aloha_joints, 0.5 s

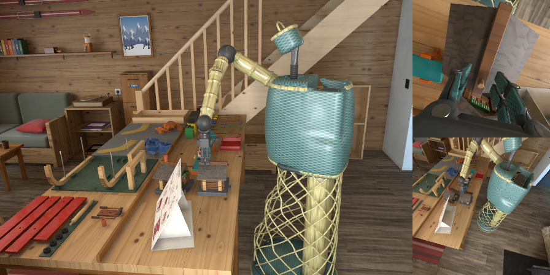R joints 127 -12 53 110 120 42 76, 488 247 182, 1 -1 -100, -35 94 -1, 52. Torso joints 712. Base. Camera -394 1870 951, 45 -83 -32, -89 -46 -4
[2.209, -0.211, 0.921, 1.928, 2.102, 0.727, 1.323, 0.46, 0.712, 0.000, 0.000, 0.000]

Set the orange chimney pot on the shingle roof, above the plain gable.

[2.267, -0.136, 1.011, 1.936, 2.170, 0.836, 1.274, 0.46, 0.712, 0.000, 0.000, 0.000]
